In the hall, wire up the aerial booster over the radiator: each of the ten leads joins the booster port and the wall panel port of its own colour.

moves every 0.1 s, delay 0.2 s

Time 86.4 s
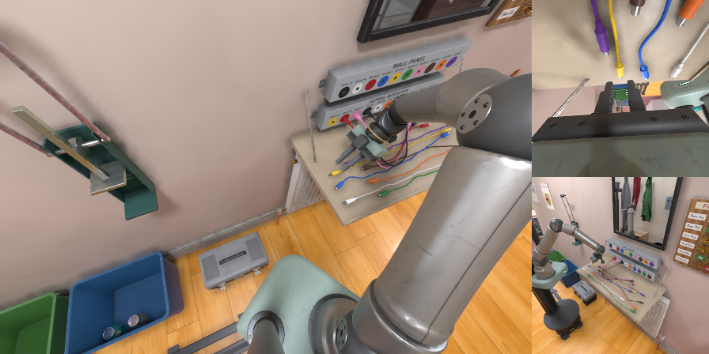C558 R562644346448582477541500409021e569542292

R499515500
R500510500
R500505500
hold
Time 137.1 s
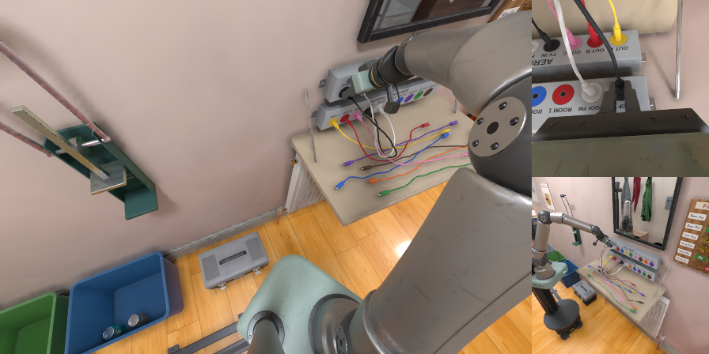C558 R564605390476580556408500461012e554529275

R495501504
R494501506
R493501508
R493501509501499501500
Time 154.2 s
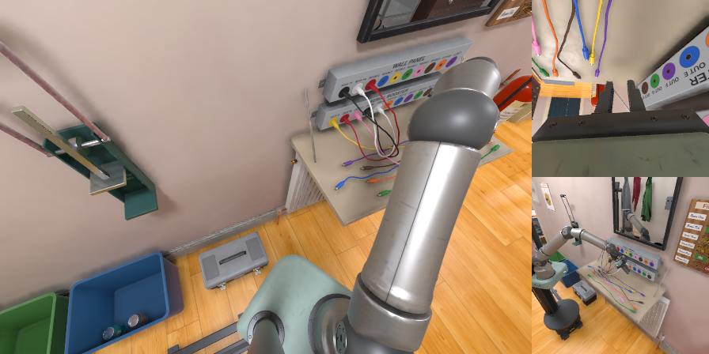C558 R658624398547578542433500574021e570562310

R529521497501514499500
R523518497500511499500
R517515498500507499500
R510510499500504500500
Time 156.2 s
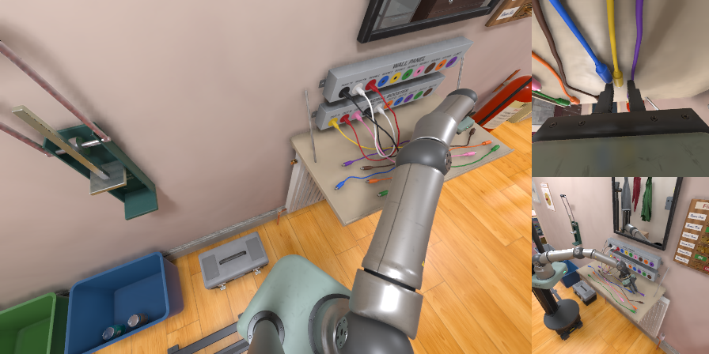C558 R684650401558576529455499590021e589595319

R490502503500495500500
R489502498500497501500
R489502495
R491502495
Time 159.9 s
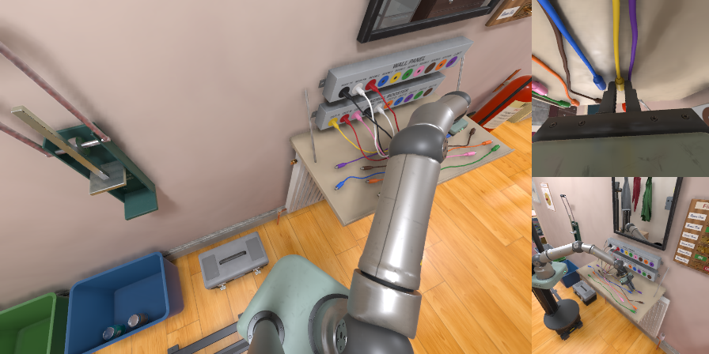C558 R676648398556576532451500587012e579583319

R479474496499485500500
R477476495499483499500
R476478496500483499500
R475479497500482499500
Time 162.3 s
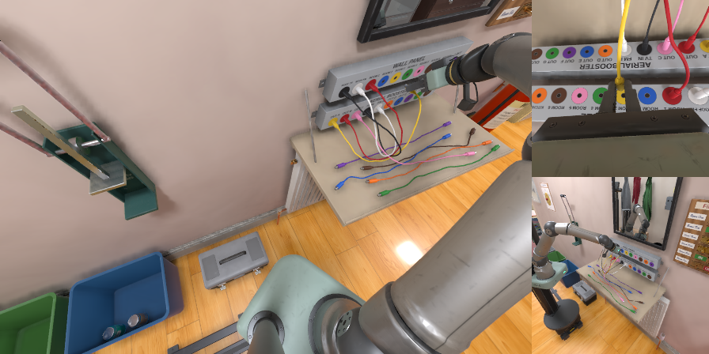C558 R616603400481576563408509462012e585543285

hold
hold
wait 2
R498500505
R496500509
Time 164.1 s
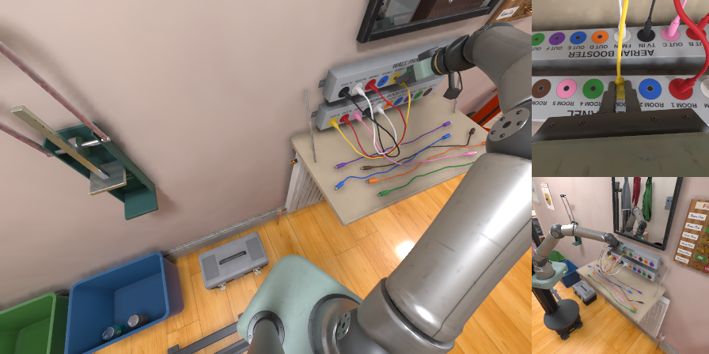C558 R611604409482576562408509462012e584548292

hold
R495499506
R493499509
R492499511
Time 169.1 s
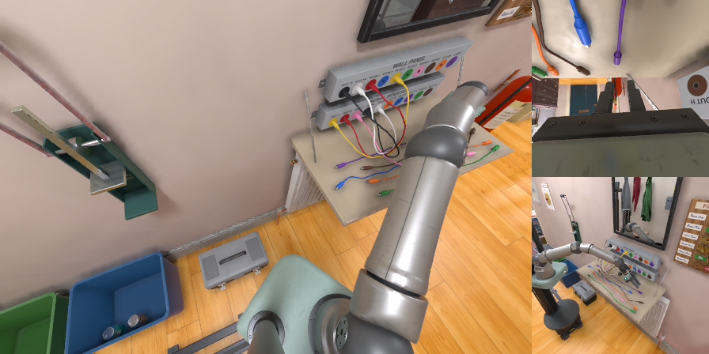C558 R684637406560567544441499581021e587584316

hold
R502505501500501500500
R504511503
R508517505500501500500
R509520506500502500500
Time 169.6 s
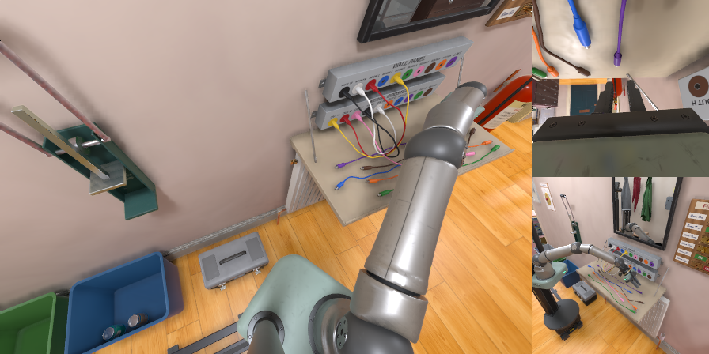C558 R684638407560567544442499581021e588587317

R507522504
R503520502
R501515500
R500510500
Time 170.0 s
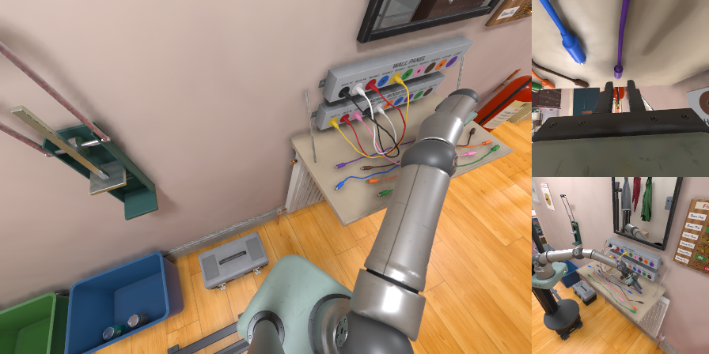C558 R687647409561567542443499582021e592596317

R499505500
R500502500
hold
R500500500500500500479
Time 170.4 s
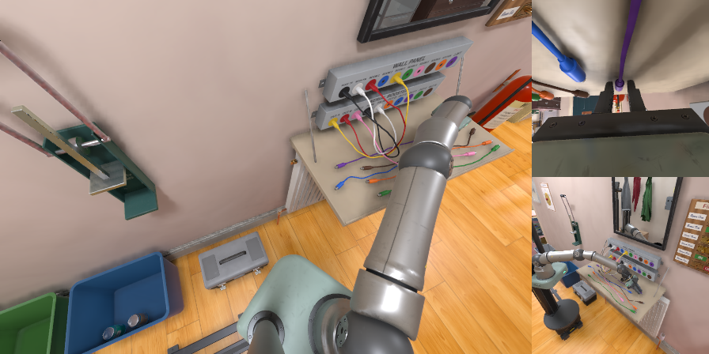C558 R687651409561567543443499582021e592598318

hold
hold
hold
hold
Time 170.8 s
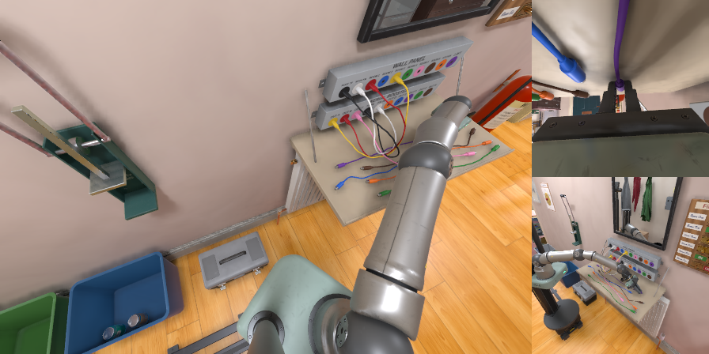C558 R687651409561567543443499582012e591597318

hold
R499493500499498499500
R498485500499496498500
R496480500498493497500
R493480500497490495500
R490482500496487494500
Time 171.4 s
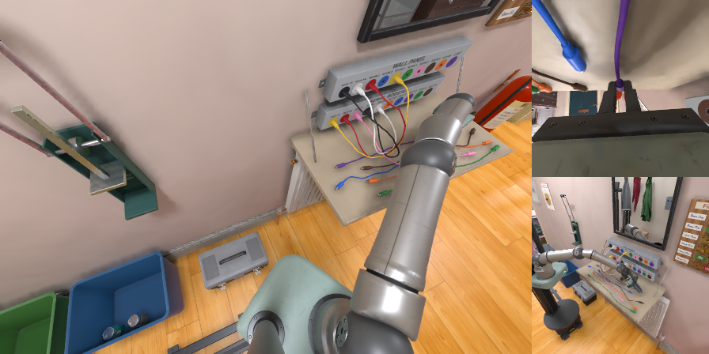C558 R686646409560566545438503579012e590592317

R487485500496486493500
R487489499496485493500
R486492499496484493500
R486493498496484493500
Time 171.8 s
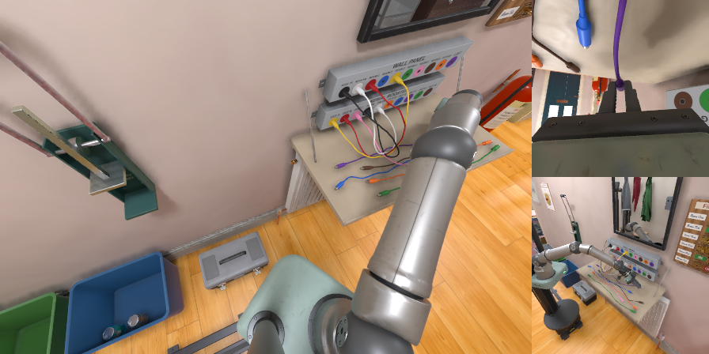C558 R681639409556563554424514563012e589579313

R485494499496484493500
R485495499497484492500
R486496499497483492500
R486497499497483493500
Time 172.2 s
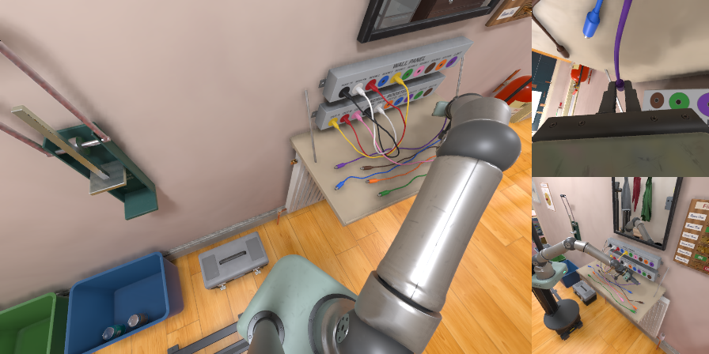C558 R675636408549560563413527542012e593569305

R486497499497484493500
R485498499498484492500
R485499499498484492500
R485499500498484492500
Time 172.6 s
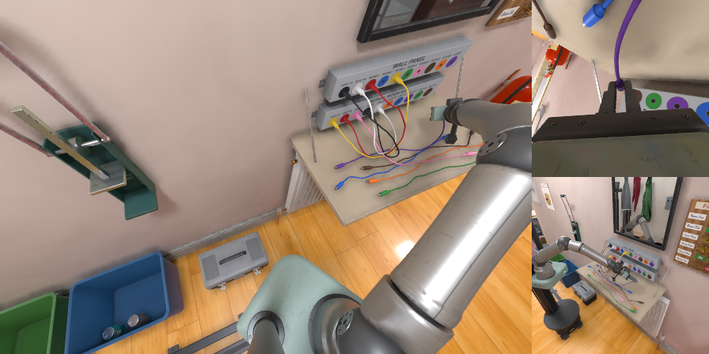C558 R668635408540557572410539519012e602564295

R484499501498484492500
R484500501499484492500
R484500502499484492500
R484501505499484492500
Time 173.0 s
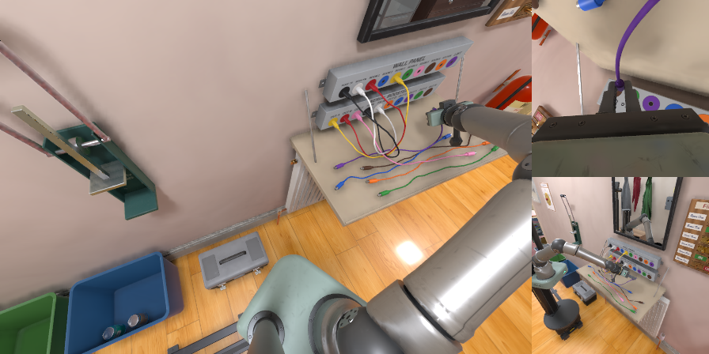C558 R661635408528555579414551496012e611565286

R484502508500485492500
R486501510501487493500
R487501512501489494500
R489501513500492496500
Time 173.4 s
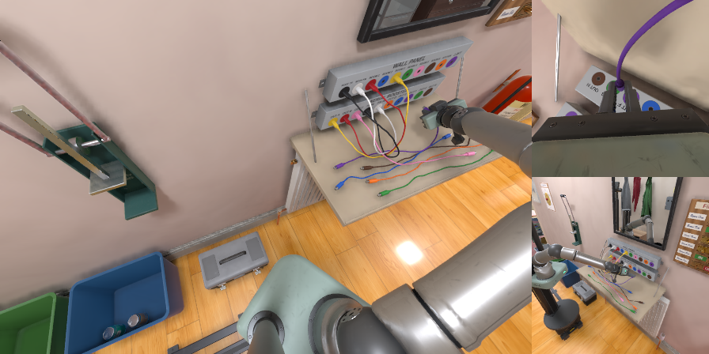C558 R654635411517552584424561477012e618571282

R491501513500494498500
R495500508
R499501502501499499500
R500500500
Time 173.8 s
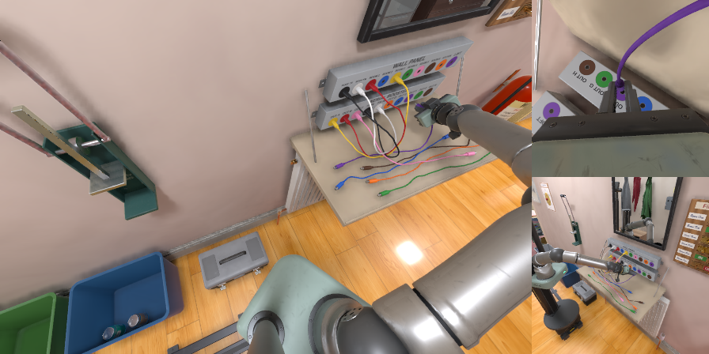C558 R651635416511551585429564471012e620576283

hold
R500500501
R498500505
R496500509
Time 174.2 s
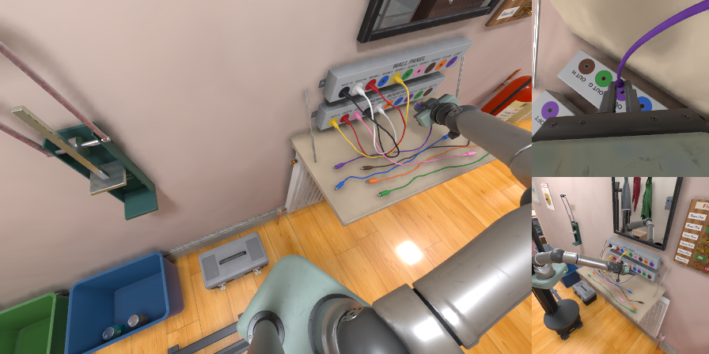C558 R651635416511550586429565471012e620576283

R495501511
R495501512
R496500511
R496499509
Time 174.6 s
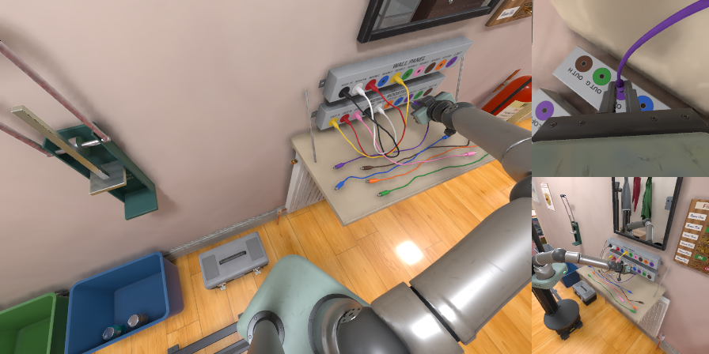C558 R649636420511550586429564471012e618577288

R498499506
R498500505
R498500505
R497500505
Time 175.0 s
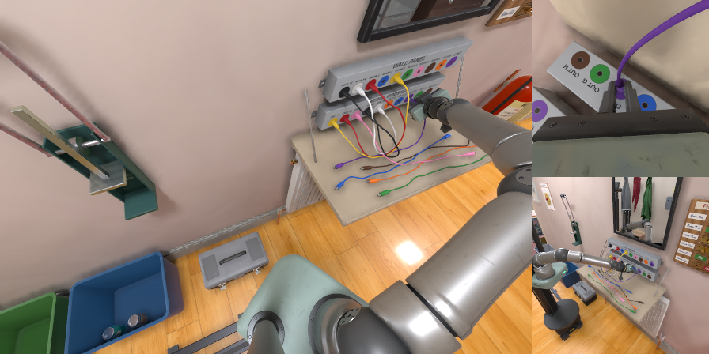C558 R647635424511551586429564471012e616578290

R496500505
R494500508
R493500510
R493500510
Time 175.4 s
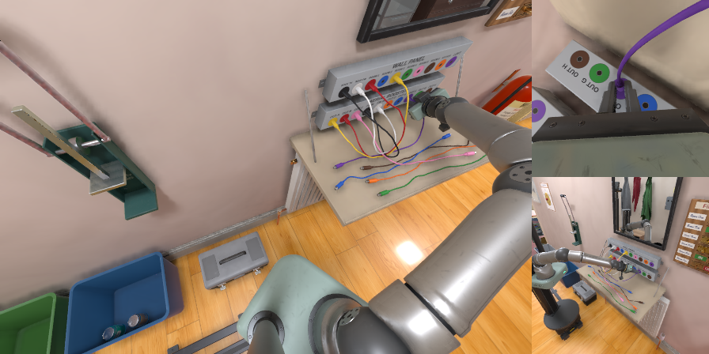C558 R647635425512551585429564471012e615578292

R491500512
R490500513
R490500511
hold
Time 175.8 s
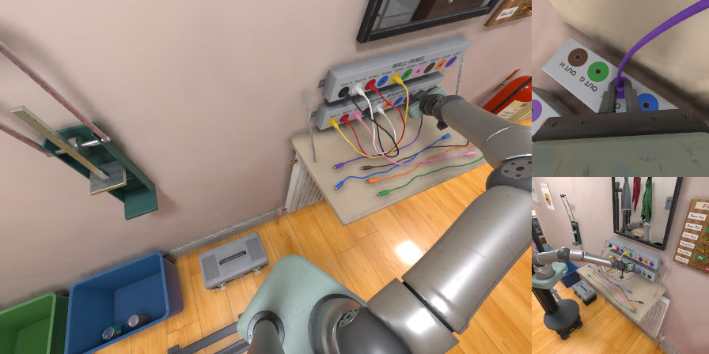C558 R646636426512551585429565471012e613579294

hold
R496499505
R500499501
R500499500
hold
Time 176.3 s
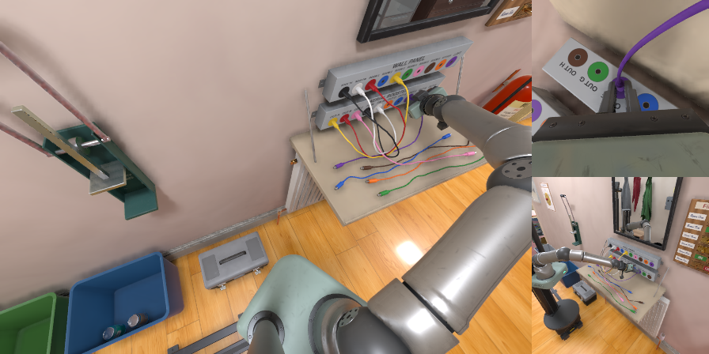C558 R646635426512551585429565471012e614579293

hold
R499499500500500500510
R499499500500500500509
hold
hold
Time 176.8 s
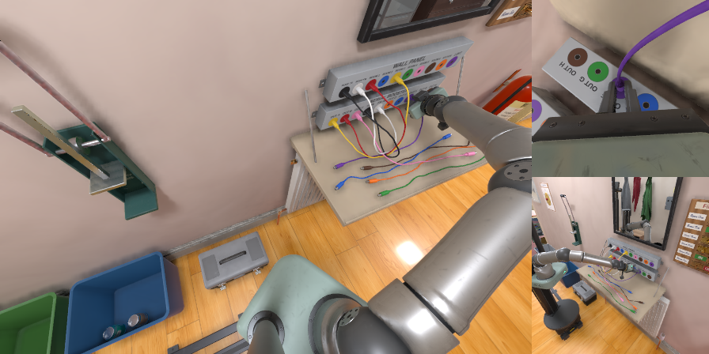C558 R646635426512551585429565471022e615579293

R500497497500500501500
R498492493500502502500
R498488490499505503500
R499487490499508504500
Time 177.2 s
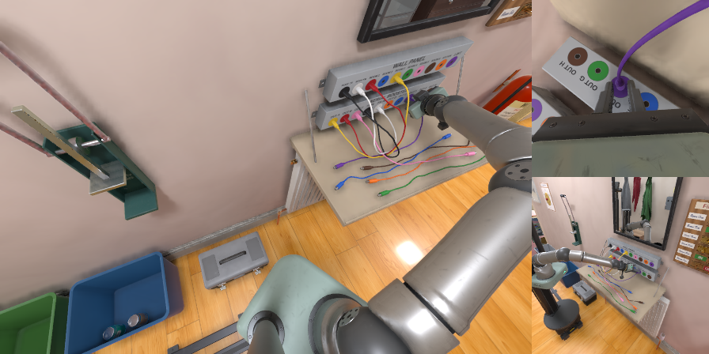C558 R646634425511551585428564471021e614576291

R502487491498512505500
R504488491498514507500
R505489493498515507500
R508493492498516507500
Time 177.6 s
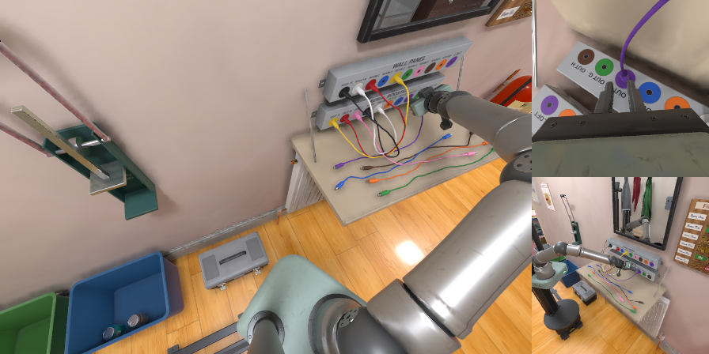C558 R646629421520554582421558481021e605565293

R508494494499516507500e467487515
R509495493499516508500e469491515
R509496492499516508500
R509497492499516507500
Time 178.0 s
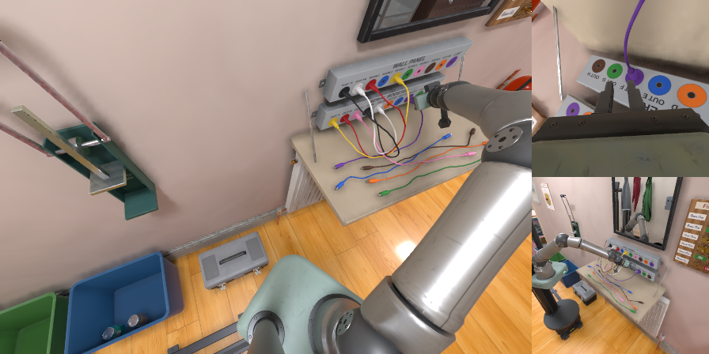C558 R650626417532558575412548500021e592559298

R509499491499516507500
R509500491500516507500
R510501490500516507500
R509501490500516507500
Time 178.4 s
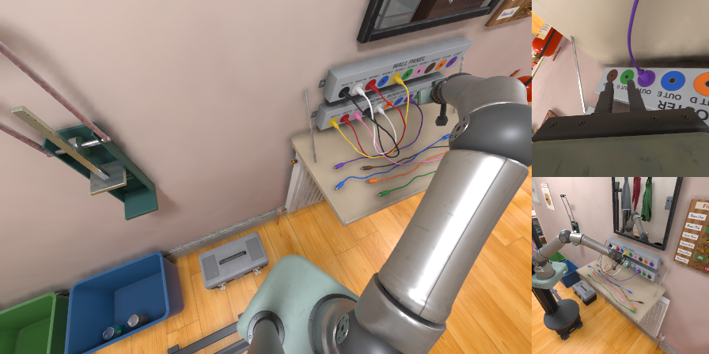C558 R654625414542564565410537521021e582559304

R509501489500516507500
R510503488500516507500
R511504487501515507500
R510503487501515507500
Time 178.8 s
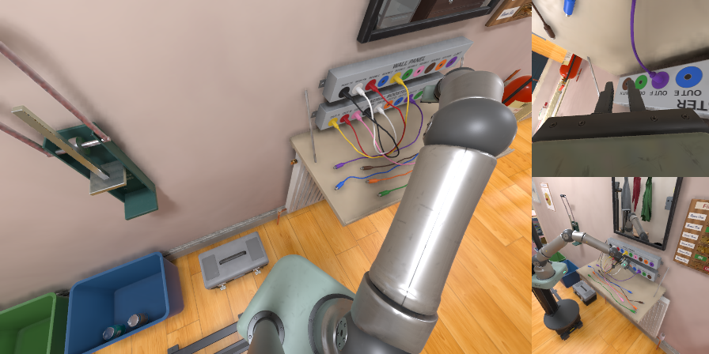C558 R658625409549568554414527543021e576561308

R510504486501516508500
R511506486501516508500
R512507485501516507500
R511507484502516507500
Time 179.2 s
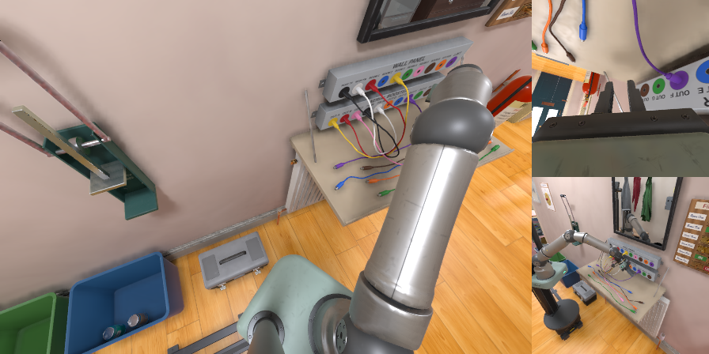C558 R663627403552574543424517563021e575564311

R511509484502515507500
R514510483502515507500
R514513484502514507500
R513514485502512506500
